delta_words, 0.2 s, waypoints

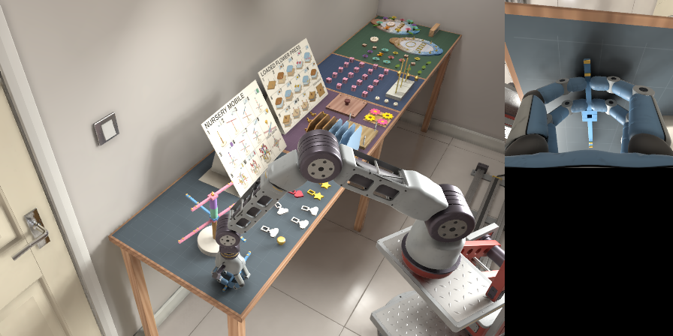R -67 1270 915, 0 100 0, -88 0 48, 3, tips 18 -10 129, 18 9 129, -18 9 130, -18 -10 130. Base. Camera 2047, 0 64 76, 100 0 0

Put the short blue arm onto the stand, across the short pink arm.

R left 1 up 12 near 1 tipaway 0 close 3t500506497i500490494m500490494r500511494 B500500500
